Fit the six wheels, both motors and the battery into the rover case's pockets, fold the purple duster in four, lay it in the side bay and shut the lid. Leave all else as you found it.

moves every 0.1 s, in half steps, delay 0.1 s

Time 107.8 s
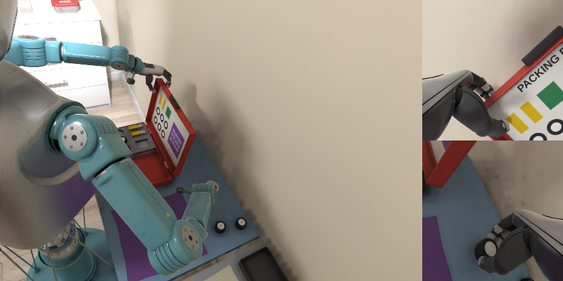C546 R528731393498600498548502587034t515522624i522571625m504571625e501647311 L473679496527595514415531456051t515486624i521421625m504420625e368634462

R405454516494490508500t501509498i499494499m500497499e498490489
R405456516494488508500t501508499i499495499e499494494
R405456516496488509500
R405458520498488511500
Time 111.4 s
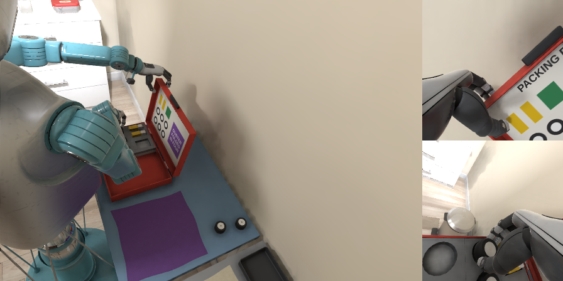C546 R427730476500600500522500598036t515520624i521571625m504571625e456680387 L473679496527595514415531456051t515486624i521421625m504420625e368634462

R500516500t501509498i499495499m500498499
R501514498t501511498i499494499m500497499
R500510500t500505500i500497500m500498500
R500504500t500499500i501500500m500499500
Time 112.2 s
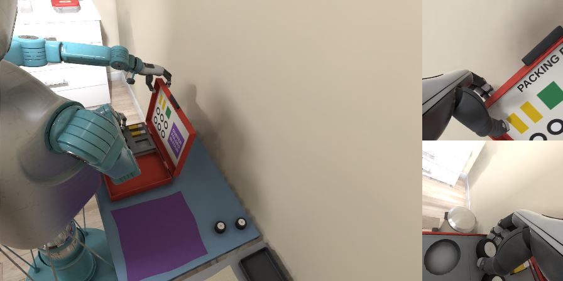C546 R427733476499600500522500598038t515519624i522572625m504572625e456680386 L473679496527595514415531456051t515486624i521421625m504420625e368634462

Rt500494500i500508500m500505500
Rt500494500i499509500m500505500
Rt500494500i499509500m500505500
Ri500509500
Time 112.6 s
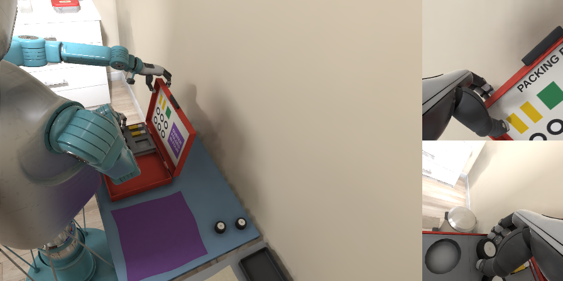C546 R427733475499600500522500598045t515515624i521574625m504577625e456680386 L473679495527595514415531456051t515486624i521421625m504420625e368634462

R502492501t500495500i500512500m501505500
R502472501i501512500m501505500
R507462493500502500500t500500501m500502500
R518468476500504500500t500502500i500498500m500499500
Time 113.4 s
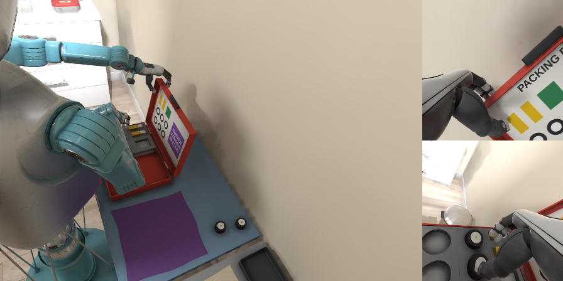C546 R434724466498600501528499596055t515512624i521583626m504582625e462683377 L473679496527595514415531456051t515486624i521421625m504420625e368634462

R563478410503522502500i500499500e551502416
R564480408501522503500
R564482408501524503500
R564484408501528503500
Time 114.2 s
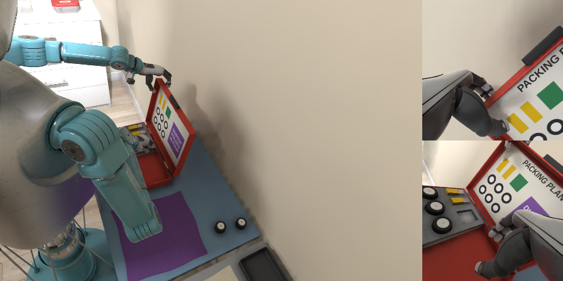C546 R461716428495600506561499579054t515512624i521581626m504581625e479680339 L473679496527595514415531456051t515486624i521421625m504420625e368634462

R577504417497536501500e524460425
R580508421496534499500e522456431
R582512428497530498500e525452437
R586514433497526498500
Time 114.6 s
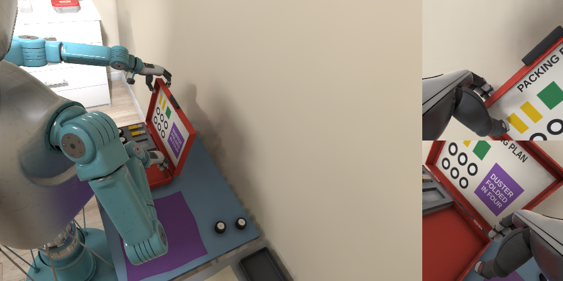C546 R478717410495600505579501561054t515512624i521581626m504581625e484672323 L473679496527595514415531456051t515486624i521421625m504420625e368634462

R591516436496522499500
R592516439496520499500
R594516443497516498500e526442462
R596516444498512496500e527440467
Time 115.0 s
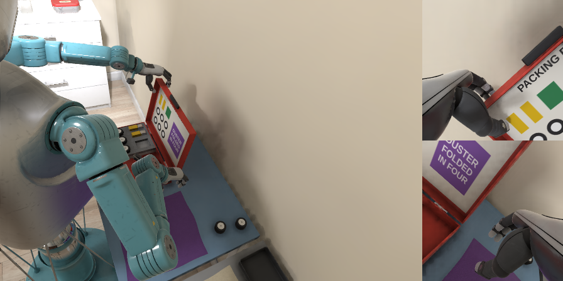C546 R497720396496600503589502546054t515512624i521581626m504581625e490660311 L473679496527595514415531456051t515486624i521421625m504420625e368634462

R596516447498512496500e522446474
R595516448497510498500
R597518449497508498500
R598518450499508497500
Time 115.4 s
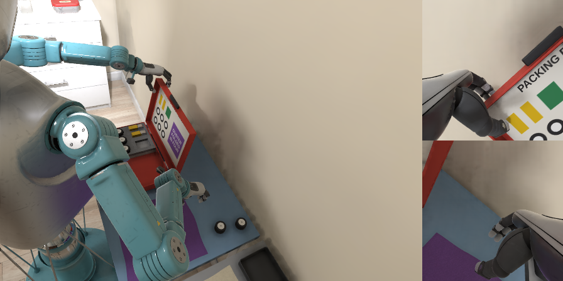C546 R518723384498600502592501538054t515512624i521581626m504581625e495648305 L473679496527595514415531457051t515486624i521421625m504420625e368634462

R594518453499506497500e517472497
R588518455497504498500e521476505
R574518465497504498500e516488508
R553516475e510494507
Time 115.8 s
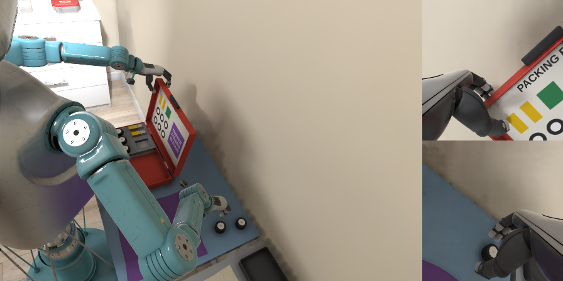C546 R538727374499600500594501534054t515512624i521581626m504581625e499642304 L473679495527595514415531456051t515486624i521421625m504420625e368634462

R530512484e506500506
R512506493e502500501
Re500502500
R500500500
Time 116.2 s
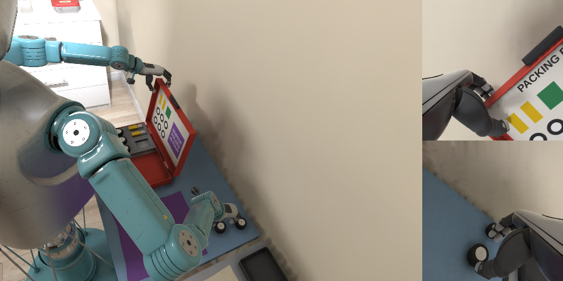C546 R546730370499600500594501533054t515512624i521581626m504581625e501641306 L473679496527595514415531456051t515486624i521421625m504420625e368634462

hold
R500508500
R498520499
R498530499
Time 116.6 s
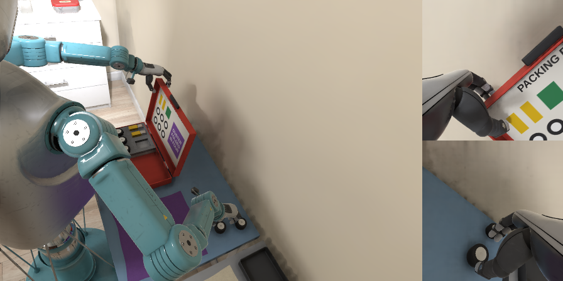C546 R546731370500600500594500533054t515512624i521581626m504581625e500642306 L473679496527595514415531456051t515486624i521421625m504420625e368634462

R500532500
R500528500t500505500i500495500m500495500
R500520500
R500512500i500495500m500495500
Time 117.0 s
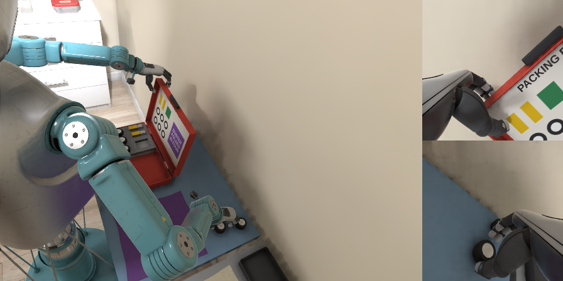C546 R546737370500600500594500533052t515513624i521580626m504580625e499646307 L473679496527595514415531456051t515486624i521421625m504420625e368634462

Rt500504500i500495500m500496500
Rt500504500m500496500
Rt500504500i500496500m500496500
Rt500504500m500497500
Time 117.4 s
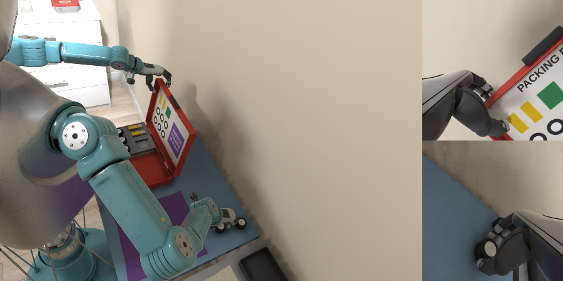C546 R546739370500600500594500533040t515518624i521574626m505574625e498648308 L473679496527595514415531456051t515486624i521421625m504420625e368634462

Rt500504499i500495499m500499500
Rt501513498i500490498m500497499
R499498502t501519495i499486496m500495498
R496490502t501517496i499488497
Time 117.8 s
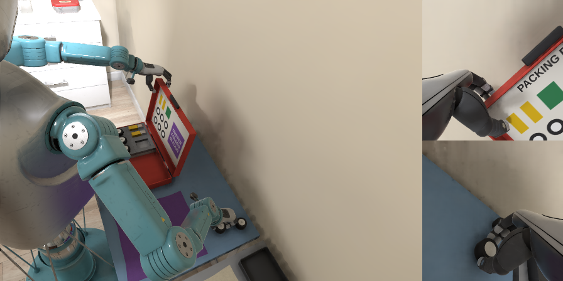C546 R546739370500600500594500533035t515521624i521571625m505572625e498648308 L473679496527595514415531456051t515486624i521421625m504420625e368634462

R489480505t501516497m500494499
R468476515498498499500t501514497i500489498m500495499e500488493
R445476528498496499500t501513497i500490498m500496499e496498495
R423476540497494501500t501511498i500492498m500497499e489510498
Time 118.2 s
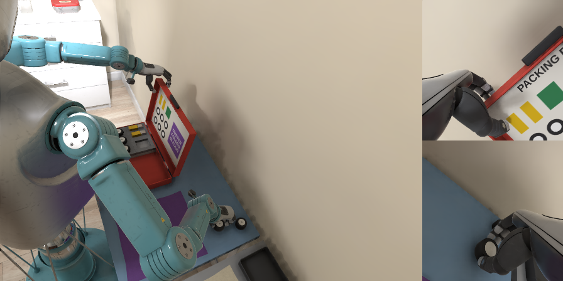C546 R542735372500600500594500534034t515522624i521570625m504571625e498646307 L473679496527595514415531456051t515486624i521421625m504420625e368634462

R411476546496494502500t501510499i500493499e487518501
R406476550497492501500t501509499m500498500e489524509
R403478551497490501500t501508499i499494499e490532515
R403478551494490501500t501507499i499495499e488538521
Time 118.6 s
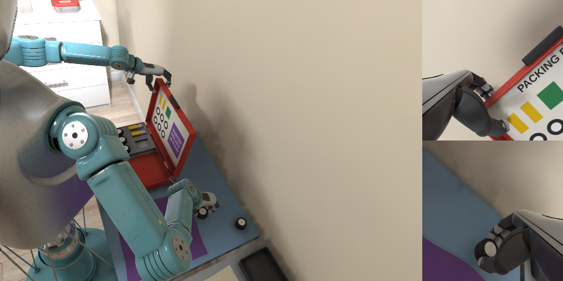C546 R524730381500600497592501538035t515521625i522570626m504571625e496649307 L473679496527595514415531456051t515486624i521421625m504420625e368634462

R405478552494490501500t501505499i499496499m500499500e484546528
R405478552497490501500t501504499e480550533
R405480552497488501500t500503499i500497499
R407480553496486502500
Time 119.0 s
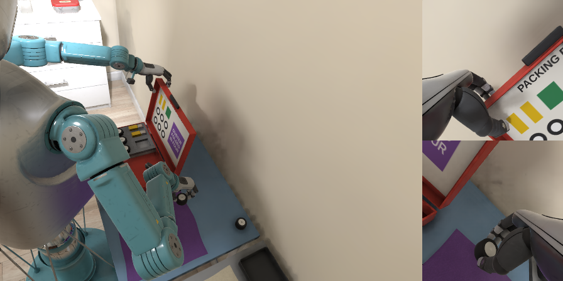C546 R504725392501600494589502545036t515520624i521571626m504572625e492659312 L473679496527595514415531456051t515486624i521421625m504420625e368634462

R407480553496486502500t500507499i500496499
R406482555498484503500t501510499i500494499m500498499
R407482556498480503500t501512498i500493499m500497499e465552563
R408484558496478502500t501511498e466548569
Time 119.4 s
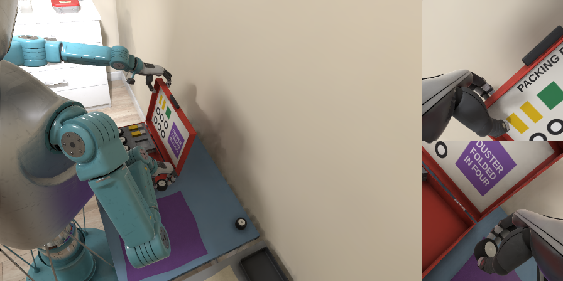C546 R483721403501600492584504554035t515521624i521571625m504571625e484672323 L473679496527595514415531456051t515486624i521421625m504420625e368634462

R408486558496476502500t501510498e462542571
R408490561498472503500t501508499e462536571
R410492562499470504500t501507499e465530570
R412496566501468503500i499494499
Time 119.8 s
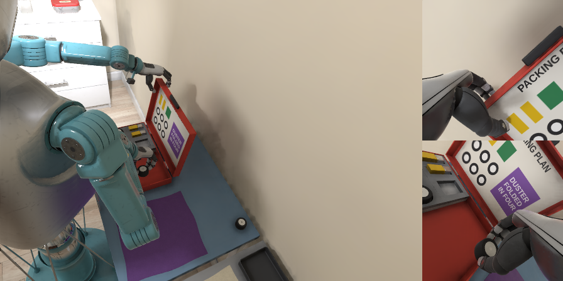C546 R463718416501599490573506568035t515521624i521571626m504571625e476681338 L473679496527595514415531456051t515486624i521421625m504420625e368634462

R415498568502466504500t500507499i499495499m500498499
R417502570502466504500t500506499
R416504571505468503500m500499500
R416508571508468503500i500496499e470504562
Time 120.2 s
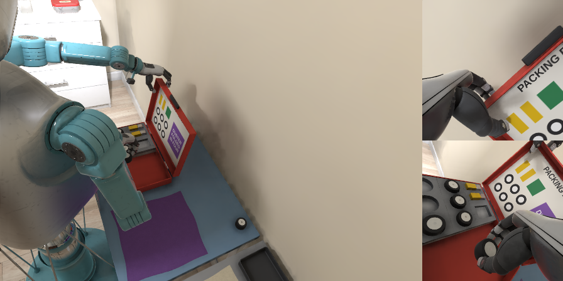C546 R445717430502600491554507584035t515521624i521571626m504571625e468686353 L473679496527595514415531456051t515486624i521421625m504420625e368634462

R419510571508470503500i500495499e474500560
R423514569507472504500
R428518565508474506500
R443524553507480504500
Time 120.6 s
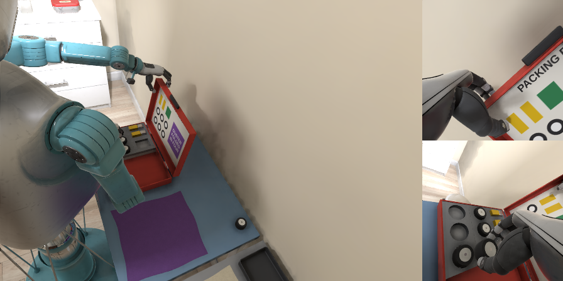C546 R427719445502600495533504594035t515521624i521571626m504571625e461686367 L473679496527595514415531456051t515486624i521421625m504420625e368634462

R458528537505486503500
R477534520505492503500
R492534509
R499522502
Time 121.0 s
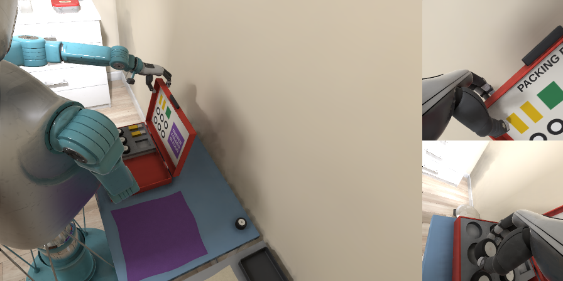C546 R417725454501600499522500597035t515521624i521571626m504571625e456685373 L473679496527595514415531456051t515486624i521421625m504420625e368634462

hold
R501502498
hold
hold
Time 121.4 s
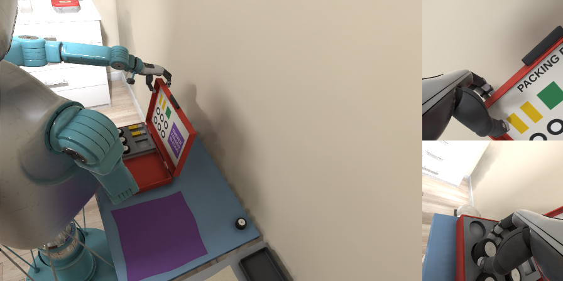C546 R417728455500600500522500598035t515521624i521571626m504571625e456685372 L473679496527595514415531456051t515486624i521421625m504420625e368634462

R502502501
R502504501
R500508500
R500514500
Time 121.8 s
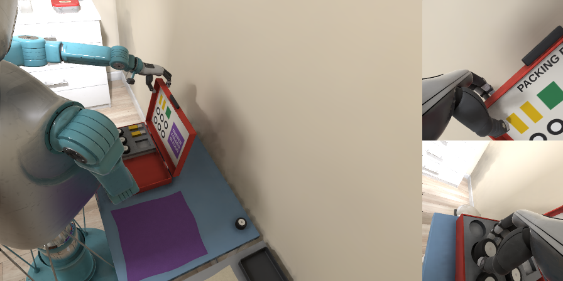C546 R417729455500600500522500597035t515521624i521571626m504571625e456685372 L473679496527595514415531456051t515486624i521421625m504420625e368634462

R500516500
R500516500
R500514500
R500512500t500504499i500497499
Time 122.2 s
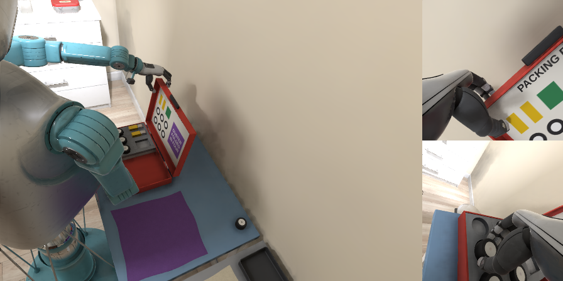C546 R417732455500600500522500597035t515521624i521571626m504571625e456686372 L473679496527595514415531456051t515486624i521421625m504420625e368634462

Rt500501500i500499500m500499500
Rt500499500i500501500m500501500
Ri500502500m500502500
Rt501498500i500503500m500503500
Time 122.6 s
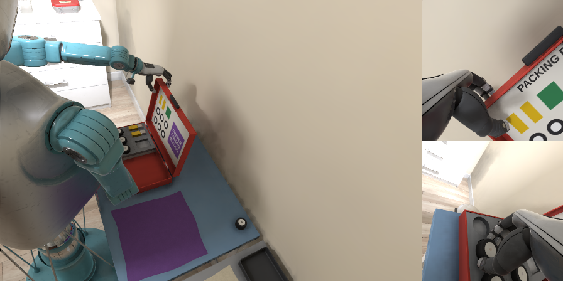C546 R417733455500600500522500597037t515519624i521571625m504572625e456686372 L473679496527595514415531456051t515486624i521421625m504420625e368634462

Rt501497500i500503500m500503500
Rt501493500i500508500m500506500
Ri500508500m500507500
R498504499t501492500i500508500m500506500
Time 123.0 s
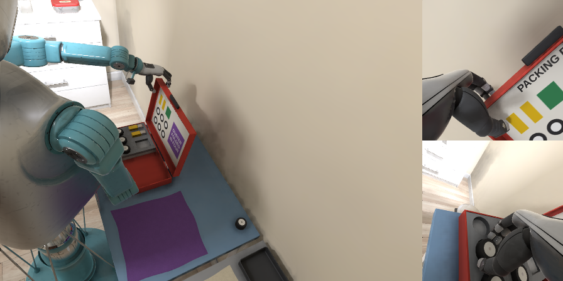C546 R417733455500600500522500597043t514518624i521576625m504576625e456686372 L473679496527595514415531456051t515486624i521421625m504420625e368634462

Ri500504500m500504500
R497500498t502492500i500499500
R498488496
R499476497t501491500i500501500m500504500e508498506
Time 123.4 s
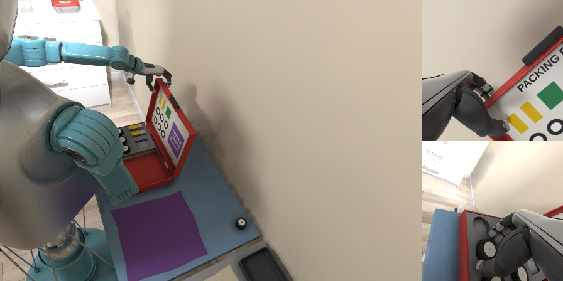C546 R417733455500600500522500597053t515512624i521581625m504581625e456686372 L473679496527595514415531456051t515486624i521421625m504420625e368634462

R503470499500498500500t500497500i500504500m500504500
R506468499t499500500m500503500
R511464495500494500500m500501500
R516460491502490501500
